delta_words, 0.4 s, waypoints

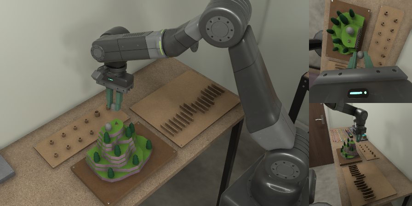R -137 809 855, -10 98 -18, -89 0 46, 21. Base. Camera 972, 0 68 73, 100 1 0

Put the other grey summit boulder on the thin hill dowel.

R right 10 up 18 near 52 tipaway 0 close 21
